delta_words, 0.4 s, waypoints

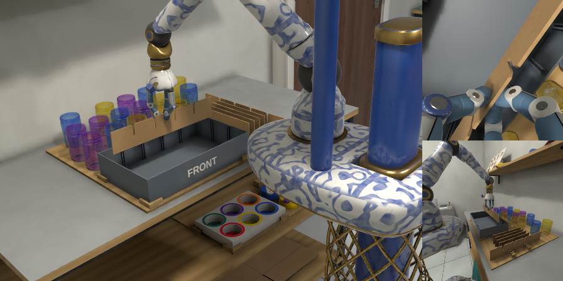R -178 630 1511, -2 100 -3, -69 0 72, 0, tips 0 -9 146, 5 4 146, -5 4 146. Base. Camera 803, -2 43 90, 100 5 0

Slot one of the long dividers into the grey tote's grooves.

R left 1 down 7 away 2 tipnear 1 open 20t500520488i476485480m524485480 B500500500
